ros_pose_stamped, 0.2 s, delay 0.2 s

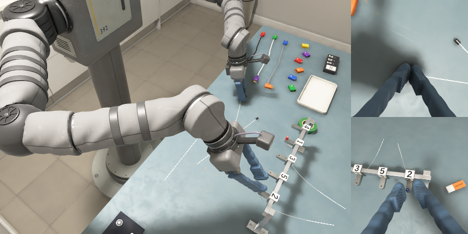R 741 -233 197, 62 17 -76, 25 -97 0, 14. L 560 172 19, 31 1 -95, 26 -96 8, 0. Camera 718 -556 750, -34 53 -78, 84 55 0
right_pose: {position: {x: 0.7412, y: -0.2334, z: 0.1968}, orientation: {x: -0.931, y: -0.119, z: -0.341, w: 0.046}}
right_gripper: {position: 0.0140}
left_pose: {position: {x: 0.5598, y: 0.1720, z: 0.0188}, orientation: {x: 0.978, y: 0.137, z: 0.156, w: 0.017}}
left_gripper: {position: 0.0000}

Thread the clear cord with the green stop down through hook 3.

right_pose: {position: {x: 0.7420, y: -0.2336, z: 0.1962}, orientation: {x: -0.931, y: -0.122, z: -0.341, w: 0.047}}
left_pose: {position: {x: 0.5594, y: 0.1727, z: 0.0104}, orientation: {x: 0.978, y: 0.141, z: 0.150, w: 0.014}}
left_gripper: {position: 0.0150}
